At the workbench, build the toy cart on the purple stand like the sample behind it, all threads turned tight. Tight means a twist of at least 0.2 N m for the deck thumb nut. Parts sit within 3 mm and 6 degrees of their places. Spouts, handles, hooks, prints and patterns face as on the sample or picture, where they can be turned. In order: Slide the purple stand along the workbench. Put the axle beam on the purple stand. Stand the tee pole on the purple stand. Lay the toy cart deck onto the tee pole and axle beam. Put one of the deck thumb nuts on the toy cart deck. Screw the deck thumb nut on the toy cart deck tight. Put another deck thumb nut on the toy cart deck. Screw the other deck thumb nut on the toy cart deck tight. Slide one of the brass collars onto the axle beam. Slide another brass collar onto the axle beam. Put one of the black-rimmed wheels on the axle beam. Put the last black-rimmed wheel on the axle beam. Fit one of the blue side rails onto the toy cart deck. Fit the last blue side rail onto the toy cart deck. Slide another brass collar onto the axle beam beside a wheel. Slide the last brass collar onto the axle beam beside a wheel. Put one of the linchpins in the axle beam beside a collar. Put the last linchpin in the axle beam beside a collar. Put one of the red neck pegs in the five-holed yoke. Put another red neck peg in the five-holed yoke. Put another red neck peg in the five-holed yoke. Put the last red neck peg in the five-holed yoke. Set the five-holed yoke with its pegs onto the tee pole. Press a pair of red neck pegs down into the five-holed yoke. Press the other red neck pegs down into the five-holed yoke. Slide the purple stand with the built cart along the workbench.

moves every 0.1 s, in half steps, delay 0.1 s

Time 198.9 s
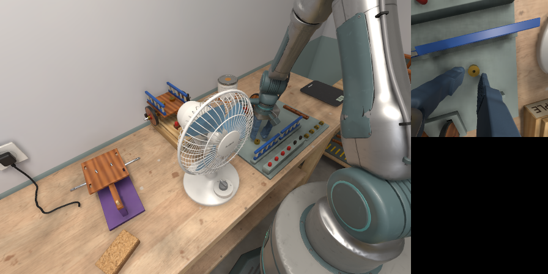C545 R544658406487599498402487483031e560512362

R500526498500502500500
R500516498
hold
R500502498
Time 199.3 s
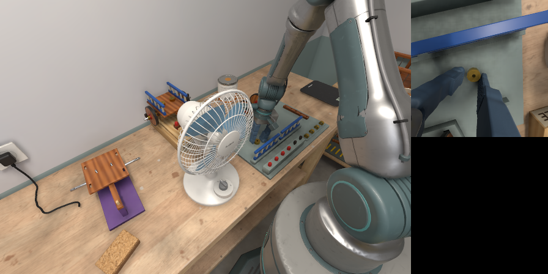C545 R544664406487599498402487484031e559516366

hold
R500502498500500500488
hold
hold
hold
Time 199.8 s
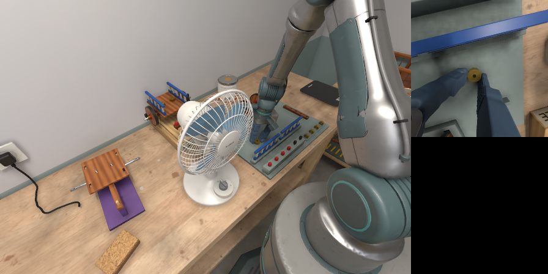C545 R544664406487599498402487483025e559516366

hold
R500502498500500500493
hold
hold
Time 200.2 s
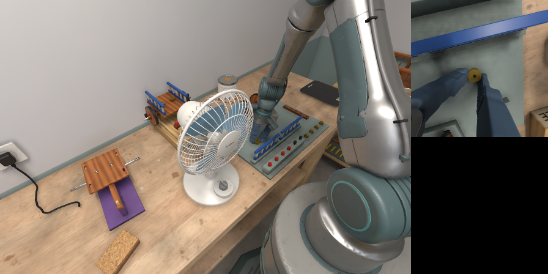C545 R544664406487599498402487483024e559516366

R500486498502500500504
R498466500502498500500
R489436502500488500500
R476416505498474500500
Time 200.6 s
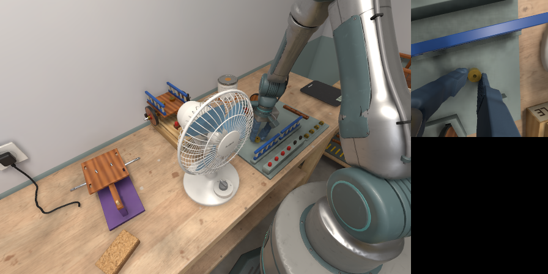C545 R544661406487599498402487483025e560513364

R460396513500456500500
R447388519500440500500
R437384523500432500500
R435384522498428500500
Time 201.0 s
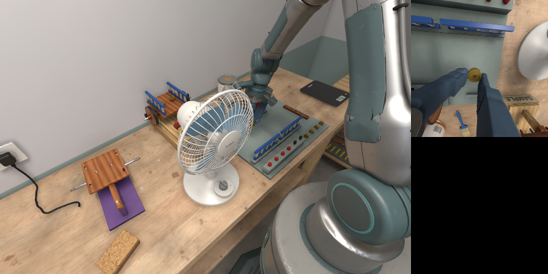C545 R536641409488599495411488456025e558505353

R430386519498426502500
R425392514498424502500
R413402505500420502500
R401410492500418500500
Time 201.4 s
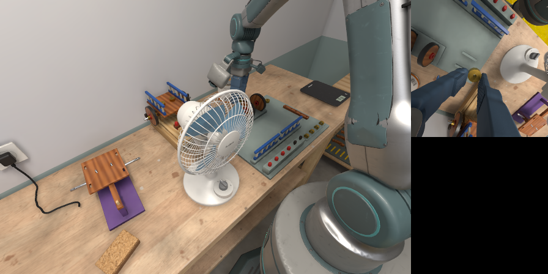C545 R520614413494599489451487414025e553501346

R392424479500416500500
R386436470498418500500
R382452461498420502500
R380462452500422502500
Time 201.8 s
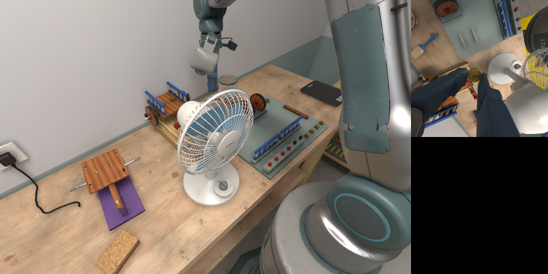C545 R498599409502599487507487401025e544501342

R379474446500426502500
R380480442500428500500
R381488438500430500500
R381494436500430502500
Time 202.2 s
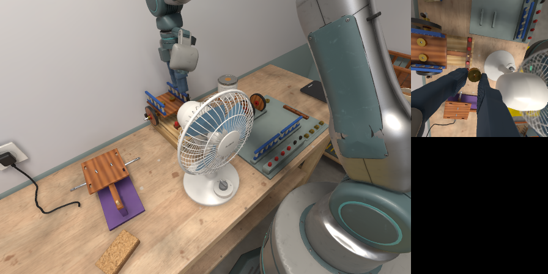C545 R476594400507599489551487415025e532504339

R381500436500430502500
R381506436500428502500
R383514436500424502500
R387524439500420502500
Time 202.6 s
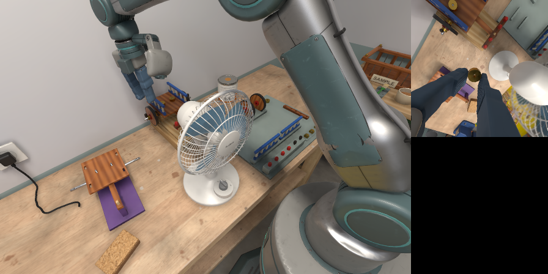C545 R448593385512599495589487457025e518511335

R394536443500418502500
R403548447500416502500
R418564455500416502500
R431580462500416502500
